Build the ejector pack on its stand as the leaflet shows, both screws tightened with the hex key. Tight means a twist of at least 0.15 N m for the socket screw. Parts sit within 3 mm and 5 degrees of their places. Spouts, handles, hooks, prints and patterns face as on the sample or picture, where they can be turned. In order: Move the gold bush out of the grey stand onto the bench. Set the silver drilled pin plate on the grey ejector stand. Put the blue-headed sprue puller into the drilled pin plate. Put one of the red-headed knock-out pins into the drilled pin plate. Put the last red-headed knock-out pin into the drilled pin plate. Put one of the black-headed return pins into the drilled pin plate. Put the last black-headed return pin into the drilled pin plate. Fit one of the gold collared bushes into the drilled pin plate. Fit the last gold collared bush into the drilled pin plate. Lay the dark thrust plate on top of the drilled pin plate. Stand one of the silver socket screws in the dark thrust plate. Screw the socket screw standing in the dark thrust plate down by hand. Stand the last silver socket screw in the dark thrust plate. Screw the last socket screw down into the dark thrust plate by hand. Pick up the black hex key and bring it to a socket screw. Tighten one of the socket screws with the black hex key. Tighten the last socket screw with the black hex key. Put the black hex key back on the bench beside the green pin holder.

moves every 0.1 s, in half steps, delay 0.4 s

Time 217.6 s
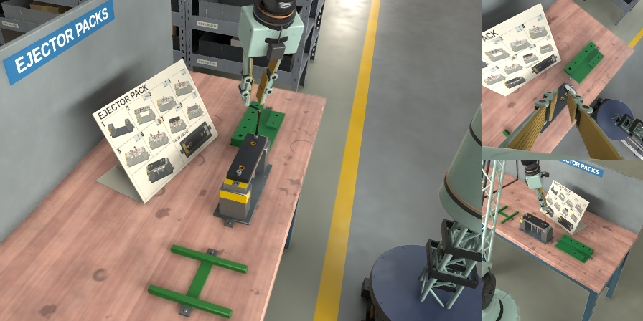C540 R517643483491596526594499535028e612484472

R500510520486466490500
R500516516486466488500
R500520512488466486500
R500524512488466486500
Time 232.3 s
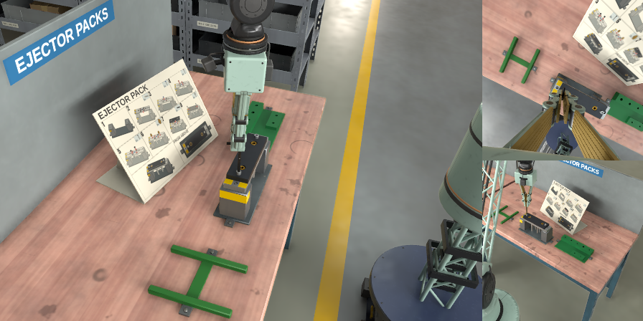C540 R508655448499600500493500600004e599497465

R500500504500530498500
R498500504500530498500
R498500502500522498500
hold
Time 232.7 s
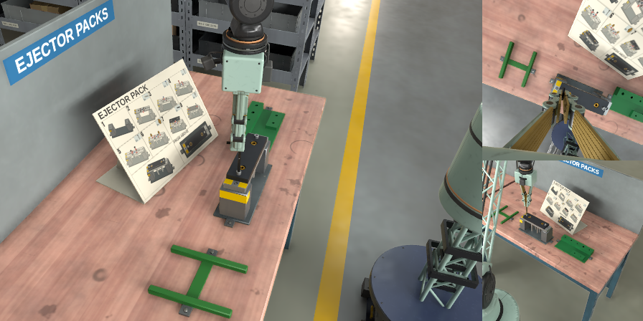C540 R508655448500600500505500600004e599497465

hold
hold
R498500502498504498522
hold
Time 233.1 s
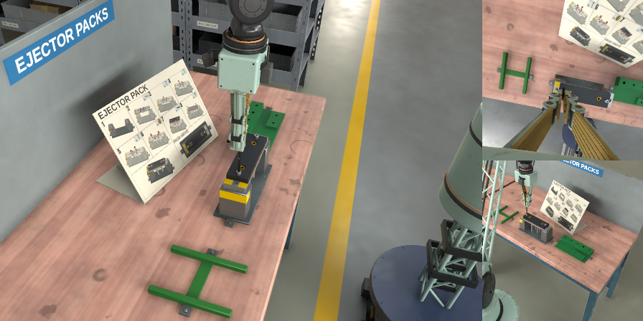C540 R508655448500600501522499598004e599497465

hold
hold
hold
hold
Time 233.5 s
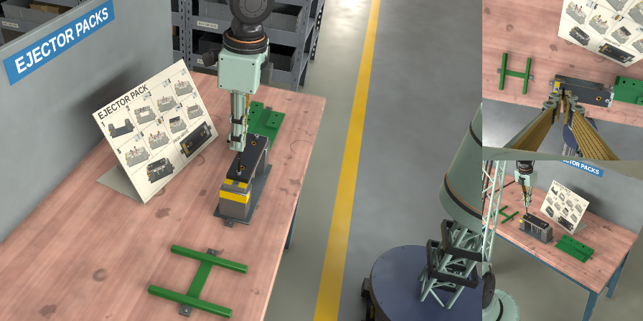C540 R508655448500600501522499598004e599497465

hold
hold
R502482500
R502464500500502502500
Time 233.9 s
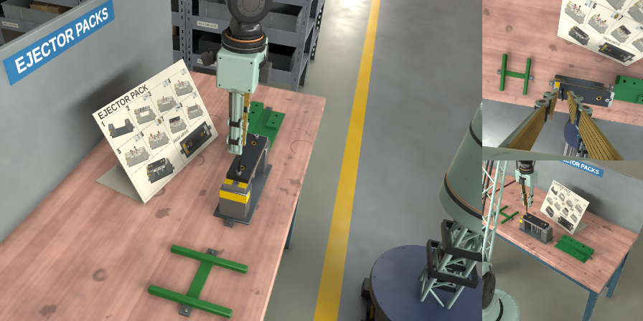C540 R507655449500600500524500597028e598498465

R500450500502512506500
R500454498504522510500
R498462496506530512500
R500468496506534514500
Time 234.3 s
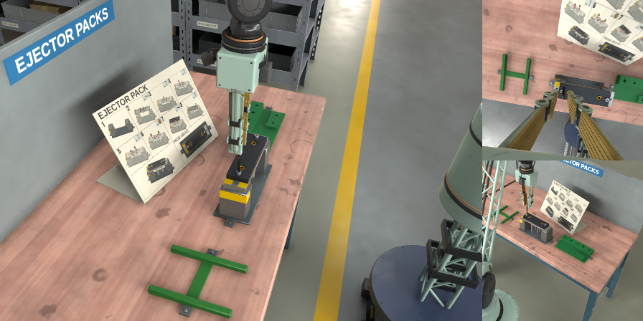C540 R508655448501600500524500597028e599497466

R498476492508536514500
R500480488510536514500
R500490484510536514500
R502502482510536514500
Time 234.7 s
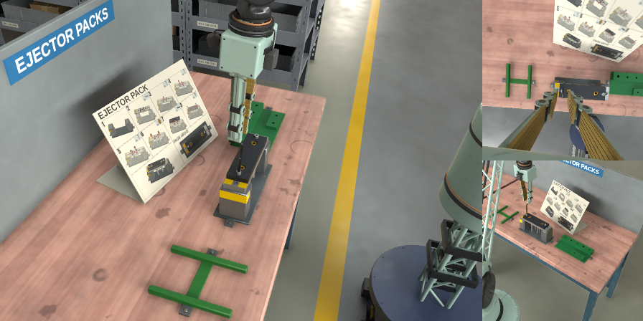C540 R508645448494600502537500593028e606491465

R500512482512536514500
R500518482514536512500
R500522484514536512500
R500524488514536510500
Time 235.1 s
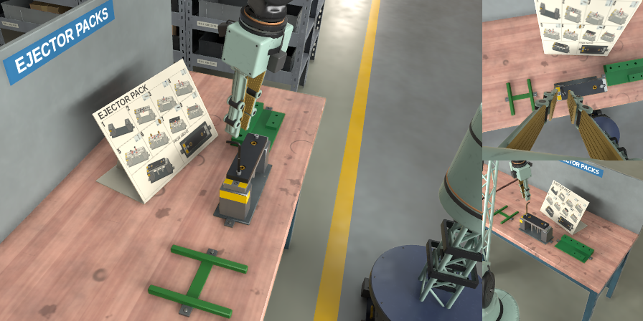C540 R508641446486599510559500580028e611487461

R500526490514536510500
R498526492516536510500
R500528492516536508500
R500528492516536506500
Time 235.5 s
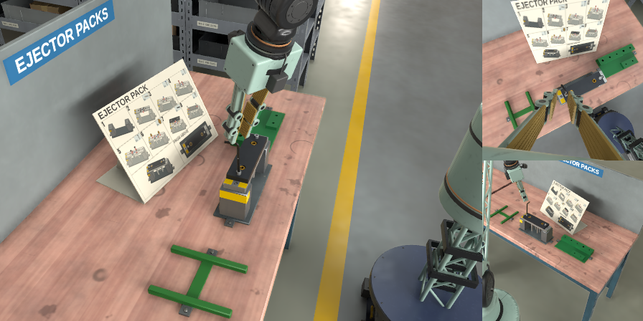C540 R508644443482596523578500562028e610490453

R502528494518536506500
R502526494518534506500
R502528496518534504500
R500530498518536502500
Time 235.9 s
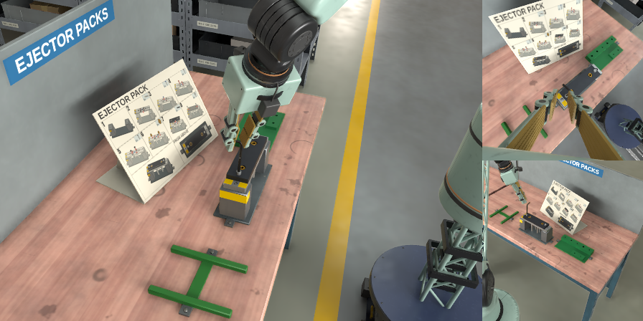C540 R507649441484592536592500540028e606497444

R500530498518536502500
R500528498518536500500
R502528502518534500500
R502530506516532498500
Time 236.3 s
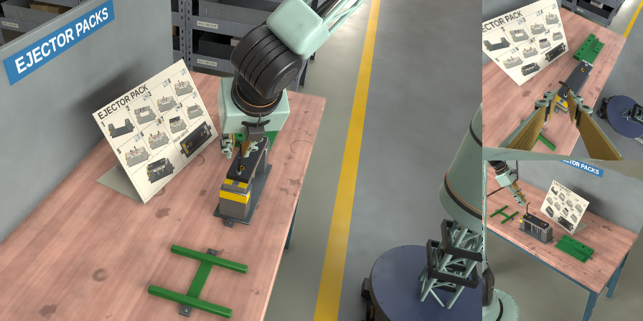C540 R508655440492586550599500516028e598508435

R504526516510520498500
R504520524504508500500
R506510520
hold
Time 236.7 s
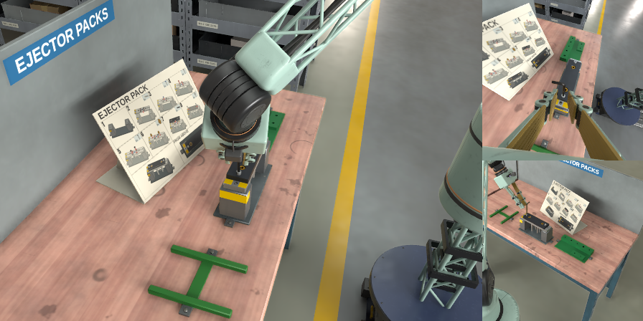C540 R508660439506580560600500490028e589523429

hold
hold
R500500500500500500472
hold
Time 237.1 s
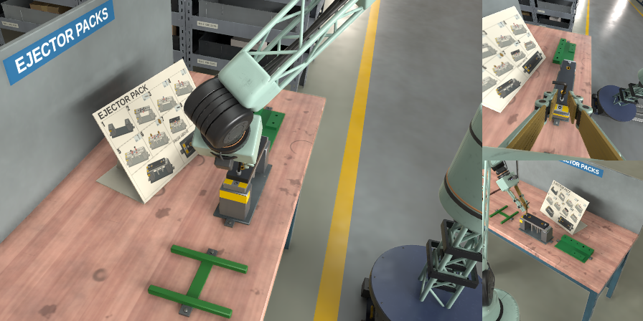C540 R509665443512577563598500481028e584529429

hold
hold
hold
hold
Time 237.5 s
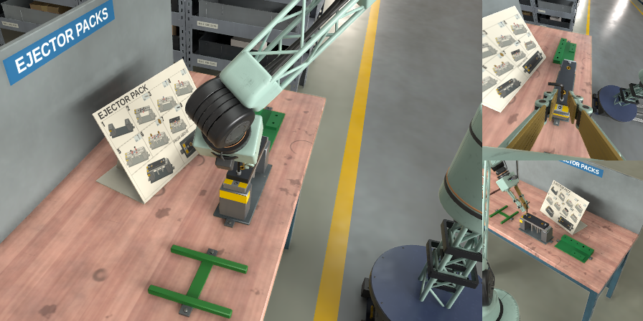C540 R509665443512577563598500481028e585529429

hold
hold
hold
hold
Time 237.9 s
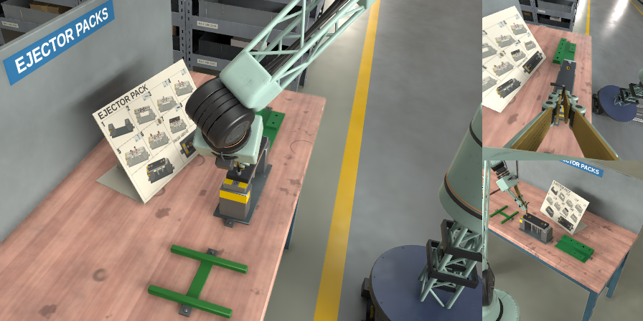C540 R509665443512577563598500481006e585529429

R500498500
R498496500
R500494500
R500492500
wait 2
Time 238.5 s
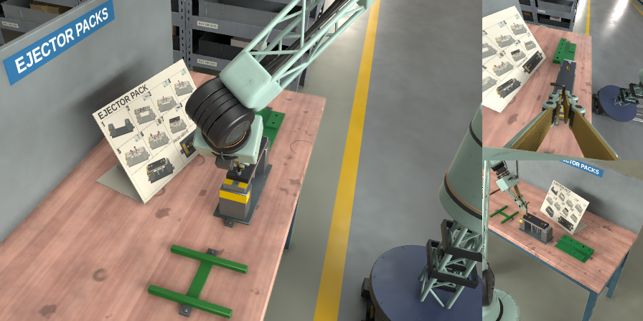C540 R509665443512577563598500481005e585529429

hold
hold
R500482500
R500462502498500500500
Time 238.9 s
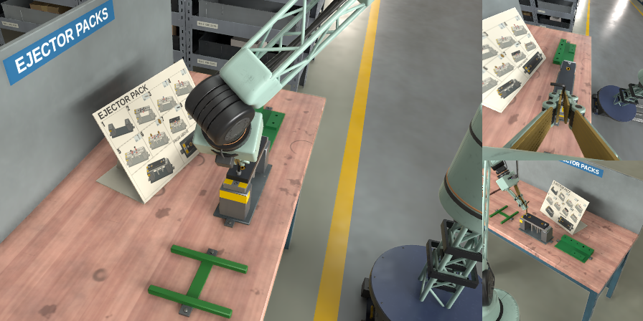C540 R509663443512577563598500481005e585528429

R504438506486504502500
R508424518474506504500
R519422540466508506500
R529432560462510508500
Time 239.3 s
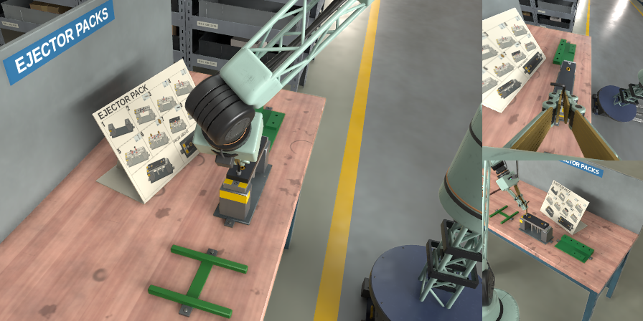C540 R509663443512577563598500481005e585528429

R539458577460512509500
R543480587460510509500
R545502591460510509500
R545514589462510509500
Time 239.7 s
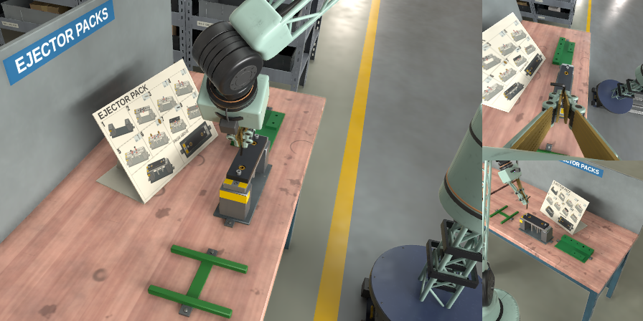C540 R510651445511583554598501479005e593512439

R543524587462510509500
R541532585464510510500
R541540585464510512500
R541544581464508512500
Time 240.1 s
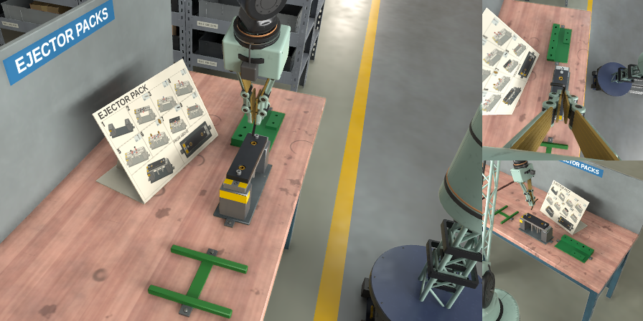C540 R519644463507596526596501472005e605492462

R537546576466508512500
R535546568468508510500
R531548562472508510500
R529548558472508510500
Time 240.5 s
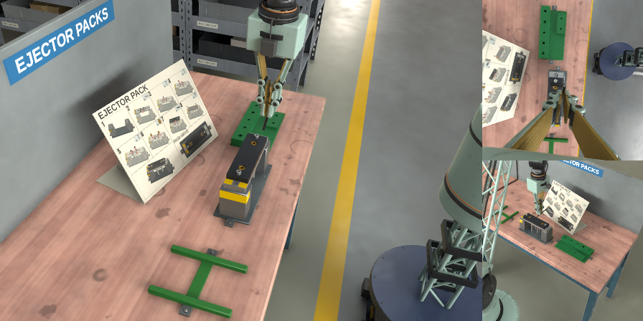C540 R528651481500600501594500465005e612484483

R527550554474506512500
R525554552474506512500
R525556548474506512500
R523560548472508514500
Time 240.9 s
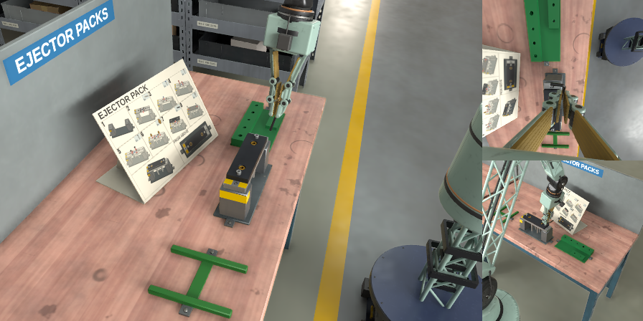C540 R535660495490597478591500460005e613484502

R525570548470508516500
R521578546468508516500
R517582540470508518500
R514580532472508518500
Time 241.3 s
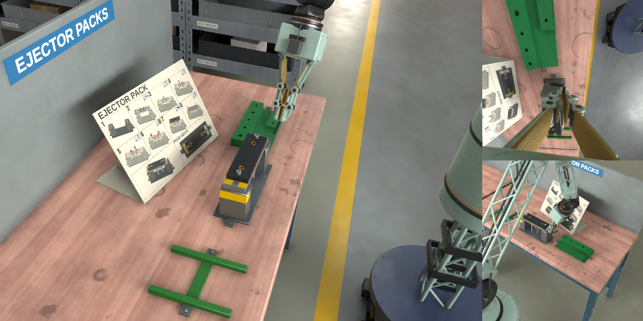C540 R540671506481590461589500455005e609491521

R510578522474508516500
R506570512478506512500
R502556504486504508500
R502542500
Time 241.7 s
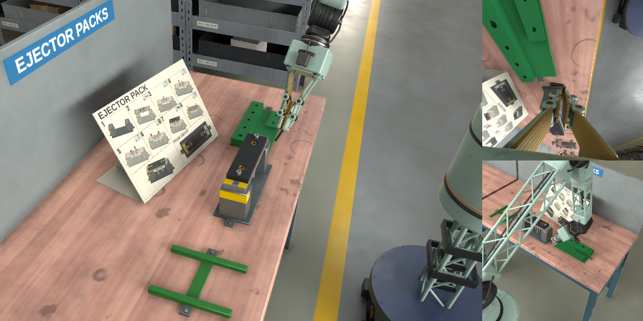C540 R544686515469577445587499451005e602508545

R502532500
R500526500
R500516500
hold
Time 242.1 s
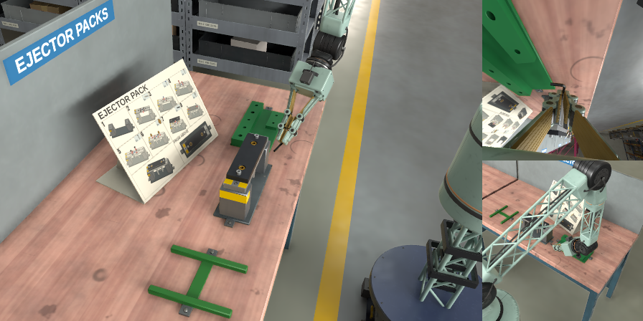C540 R546701518460565435585500447005e595529563

hold
R500500498500500500516
hold
hold
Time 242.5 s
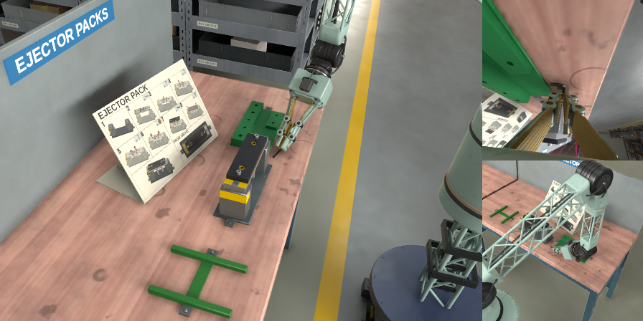C540 R546706518459564435585500447005e592535565

hold
R500502500
hold
hold
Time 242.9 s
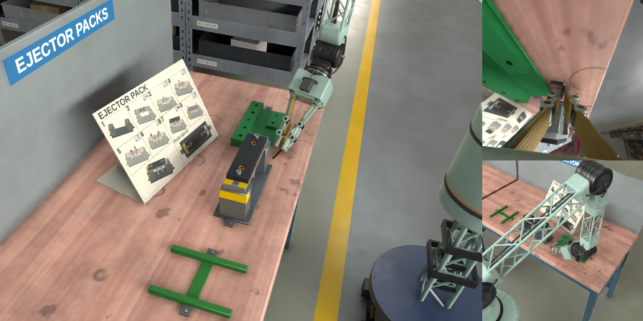C540 R546706518459564435585500447018e592534565

R500484500
R502464500500500500538
R514438498502504496500
R528424496504508490500
R544410491508512486500
R554408489508514482500
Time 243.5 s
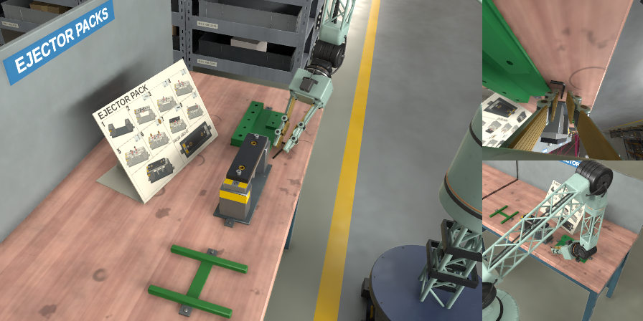C540 R546705518459564435584500447022e593534565

R556412487508512482500
R552418489506512482500
R540436491504508484500
R528456494502504488500
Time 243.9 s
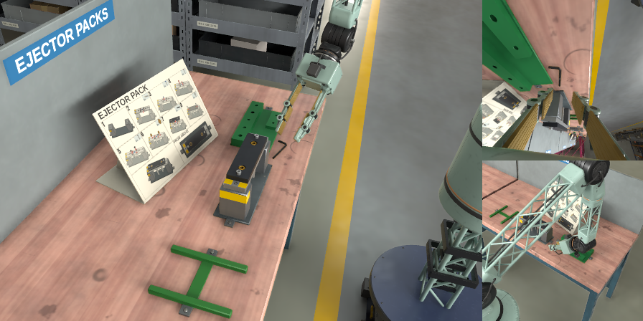C540 R551690517459568440581497442060e602516558

R512480498
hold
R500502500
hold
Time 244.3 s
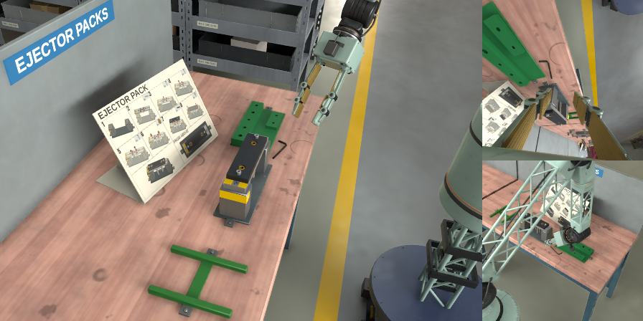C540 R562674515461576447574492434060e616495546

R500500500500500500500
hold
hold
hold
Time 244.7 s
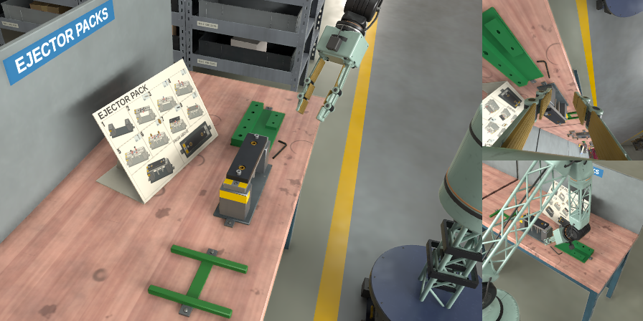C540 R563671515463577448574490433060e619492544

hold
hold
hold
hold
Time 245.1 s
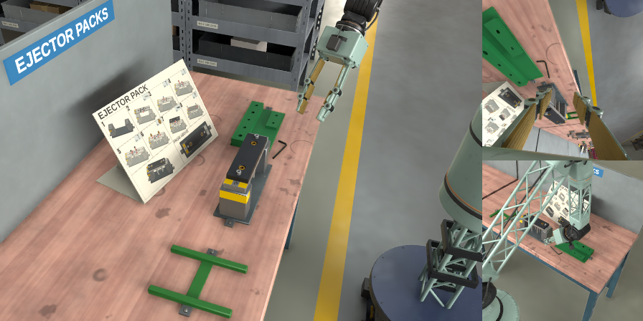C540 R563671515463577447574490433060e619492544

hold
hold
hold
hold
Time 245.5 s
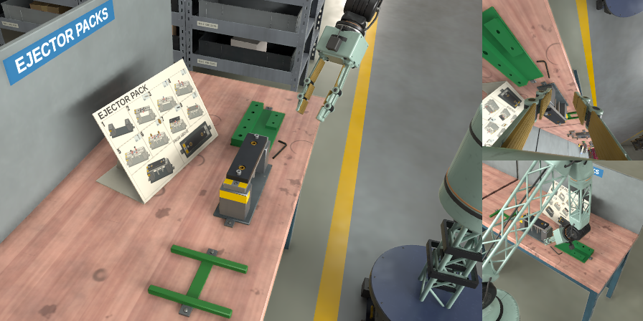C540 R563671515463577447574490433060e619492544

done
